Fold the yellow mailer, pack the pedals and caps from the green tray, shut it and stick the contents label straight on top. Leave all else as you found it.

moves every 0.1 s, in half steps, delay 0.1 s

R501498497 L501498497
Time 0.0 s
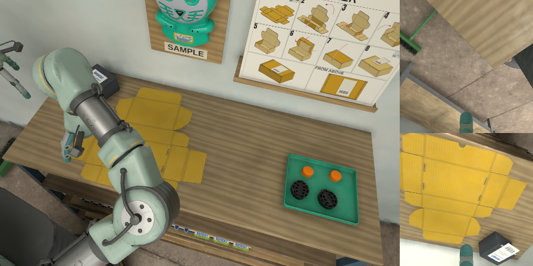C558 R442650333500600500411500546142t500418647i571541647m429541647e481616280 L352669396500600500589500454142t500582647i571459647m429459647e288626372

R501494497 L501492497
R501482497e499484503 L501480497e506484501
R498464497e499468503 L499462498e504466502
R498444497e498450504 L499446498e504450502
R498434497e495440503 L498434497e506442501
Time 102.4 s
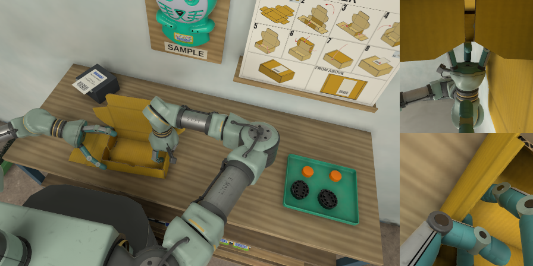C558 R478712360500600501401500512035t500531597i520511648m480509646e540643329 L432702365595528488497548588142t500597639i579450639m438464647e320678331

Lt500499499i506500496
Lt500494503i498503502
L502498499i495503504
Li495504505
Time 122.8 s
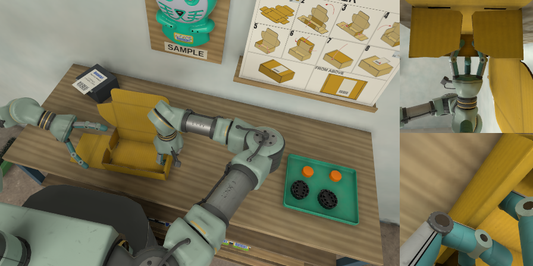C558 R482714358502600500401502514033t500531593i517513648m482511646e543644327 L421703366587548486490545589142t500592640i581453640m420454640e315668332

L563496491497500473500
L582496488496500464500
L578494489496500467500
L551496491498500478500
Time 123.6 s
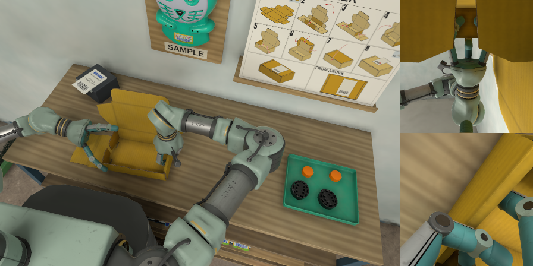C558 R482714358502600500401502514033t500531592i517513648m482511647e543644327 L436701364595527485500548588142t500593640i582453639m420454640e323680332

hold
Li497502501
Rt500499506m504489496 Li498501501m508505505
Li499501501m511506507
Li501500500m510506506
Lm509505503
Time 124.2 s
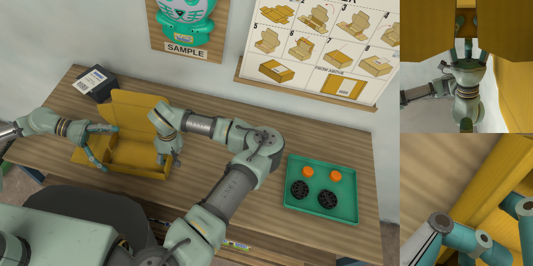C558 R482714358502600500401502514034t500532592i517513648m482512646e543644327 L436701364595527485500548588142t500593640i582453639m427458645e323680332

Li499500500m510506501
Rt500499505m503491497 Lt500497502i495503503m504503502
Lt500491504i487507507m508505504
Lt500485506i480512509m515509505
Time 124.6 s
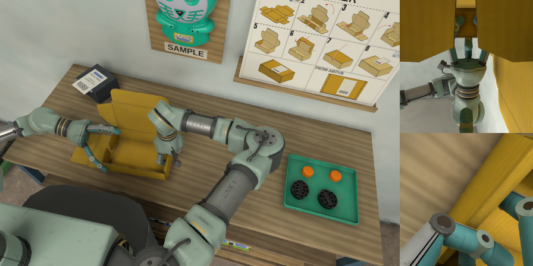C558 R482714358502600500401502514034t500532591i517513647m482512646e543644327 L436701364595527485500548588142t500593640i581453639m436463647e323680332

Lt500484506i479513509m520511504
Lt500485505i480513508m517509501
Lt500484506i480514508m513507498
Lt500482506i479516508m509505497
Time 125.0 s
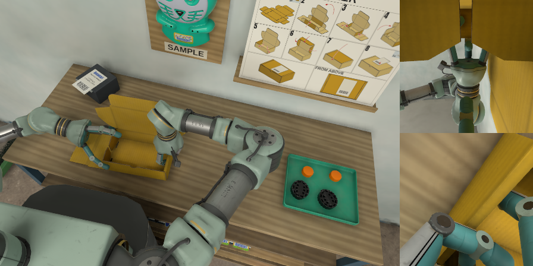C558 R482714358502600500401502515033t500531589i517513647m482512646e543644327 L435701364595527485500548588132t500584644i572456644m453473652e323680332

hold
Lt500485505i484516507m498499499
Lt500490504i490514506m491495500
Lt499492503i493512505m487493499
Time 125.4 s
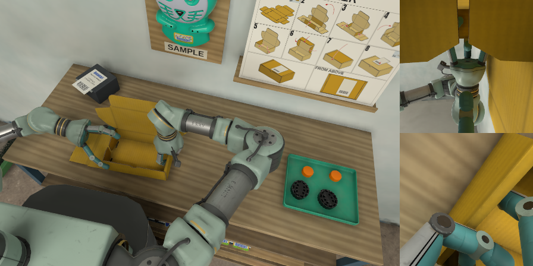C558 R482714358502600500401502515033t500532590i517512647m482512646e543644327 L435701364595528486499547588127t500584645i572454644m461477649e322679332

Lt499487505i487516507m496498500
Lt499482506i481520508m507504500
Lt499481506i480520508
Lt499481506
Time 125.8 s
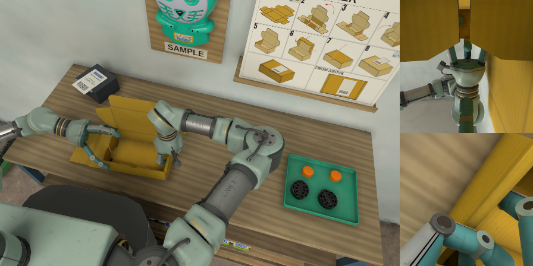C558 R482714358502600500401502515033t500531589i517512647m482512646e543644327 L435701364595528486499548588130t500585645i573455644m457475649e322679332

Lt499482506
hold
hold
R505504492 Lt499482506i482521508
R501490490
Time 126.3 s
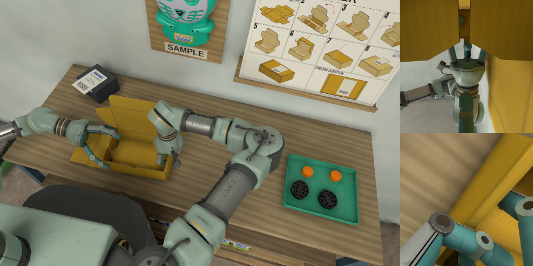C558 R482714358503600500401503515033t500531590i517512647m482511646e543644327 L435701364595528486499548588127t500585645i572455644m461478649e322679332

R489480490
R473472495500502500500i498494498 Lt499482505i483521507m499500500
R444476502501502502500i501497500m501497499 Lt499482505i482523507m501500500
R422488507502502506500i499499499m501499499 Lt499483505i483522507m499500500
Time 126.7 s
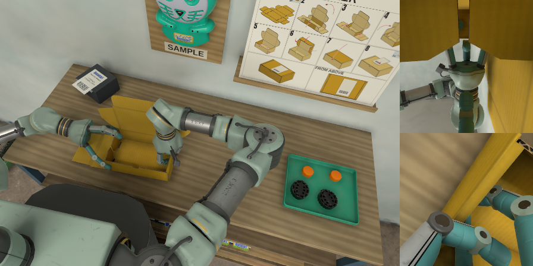C558 R481712357503600499401503515025t500531595i513505645m484504644e542642328 L437701364595527485500548588127t500584646i573455644m461478649e323680332

R415512508 Lt499484505i485521507m498499500
R434524508e450522529 Lt499486504i488519506m495497500
R464520504 Lt498486504i489519506
Lt498484505i486521507m499500500
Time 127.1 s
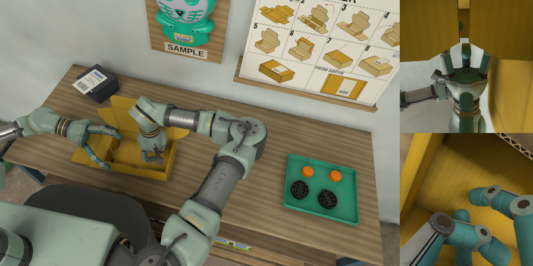C558 R468712359501600499401501516024t500531596i513504644m485503643e532645334 L436701364595527485500548588128t500584645i573455644m460477649e323680332

Lt498482505i483523507m504502499
Lt498481506m505503500
R499504498 Lt498482506
R493520500 L496498498t498482505
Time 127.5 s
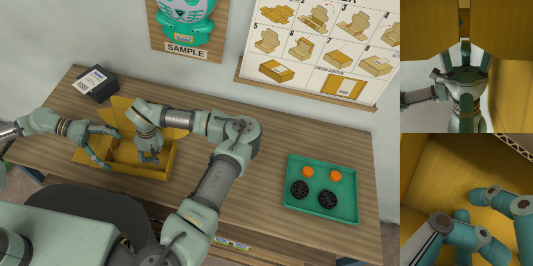C558 R466713359500600499401501516024t500531596i513504644m485503643e531645335 L436701364595527485500548588127t500584645i573455644m461478649e323680332

R488536500503500501500 L494498499501498502500t498482505m500499500
R492540498 Lt498483505i485522507m498499500
R495534496 Lt498486505i488520506m495497500
R501518497 L501496497t498487505i490518506m493496500
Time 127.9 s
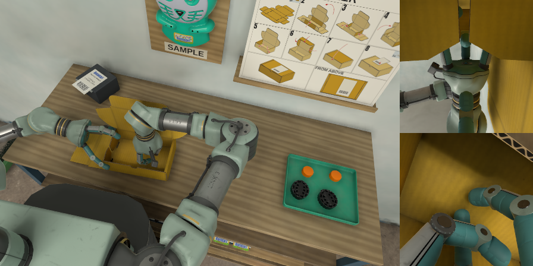C558 R464719359500600500401500516023t500531596i512504644m485503643e529649335 L435701364595528486499548588127t500584645i573455644m462478649e322679332

Rm500501501 Lt498486505i489518506m495497500
Lt498481506i483520507m503502500
Lt498479506i482520507m506503500
Lt498480506
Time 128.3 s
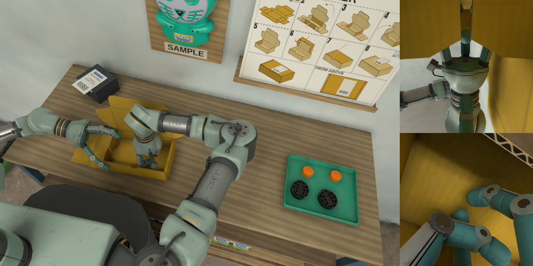C558 R464719360500600501401500516023t500531596i512502642m485501642e529649335 L435702364595527486499548587131t500586645i575457644m458476649e322679332

Rm499502502 Lt498480506i482521507
Lt498480506
L501492497t498480506
Lt498480506
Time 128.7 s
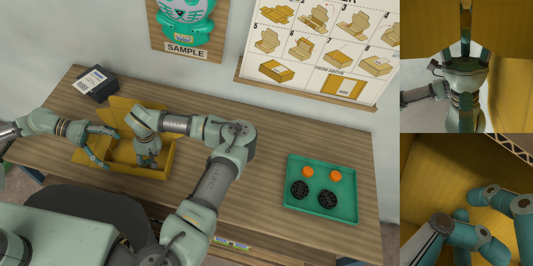C558 R464719360500600501401500516022t500531596i512502642m485501642e529649335 L435702364595527486499549587128t500585645i574457644m462477649e322680332

Lt498481506i483520507m499500500
Lt498481506i484519507m498499500
Lt498482506i485518507m497499500
Lt498482506
Lt498485506i485513507
Lt499493503i494507504m501500500
